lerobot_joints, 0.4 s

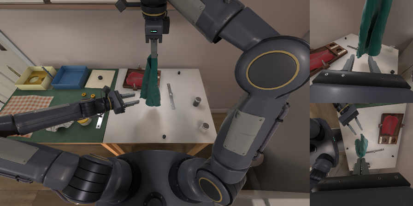R joints -33 34 15 54 -23 107 -47, 434 4 437, 0 0 -100, 100 0 0, 2. L joints 72 49 67 131 40 11 -127, 420 106 179, 46 -82 -34, -87 -49 1, 42. Torso joints 497. Base. Head 0 57. Camera 42 2 718, 54 0 -84, 0 -100 0
{"right_j1.pos": -33.4, "right_j2.pos": 33.6, "right_j3.pos": 15.4, "right_j4.pos": 54.1, "right_j5.pos": -22.9, "right_j6.pos": 107.5, "right_j7.pos": -46.6, "right_grip.pos": 2, "left_j1.pos": 71.7, "left_j2.pos": 49.2, "left_j3.pos": 66.7, "left_j4.pos": 130.8, "left_j5.pos": 39.7, "left_j6.pos": 11.4, "left_j7.pos": -126.7, "left_grip.pos": 38, "t1.pos": 497.4, "forward.pos": 0.0, "left.pos": 0.0, "turn_left.pos": 0.0, "pan.pos": -0.1, "tilt.pos": 57.0}

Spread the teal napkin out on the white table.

{"right_j1.pos": -33.4, "right_j2.pos": 33.5, "right_j3.pos": 15.4, "right_j4.pos": 54.2, "right_j5.pos": -22.9, "right_j6.pos": 107.5, "right_j7.pos": -46.6, "right_grip.pos": 0, "left_j1.pos": 66.3, "left_j2.pos": 54.6, "left_j3.pos": 65.8, "left_j4.pos": 129.7, "left_j5.pos": 39.3, "left_j6.pos": 4.7, "left_j7.pos": -127.2, "left_grip.pos": 38, "t1.pos": 497.5, "forward.pos": -0.1, "left.pos": 0.1, "turn_left.pos": 0.0, "pan.pos": 0.0, "tilt.pos": 56.9}
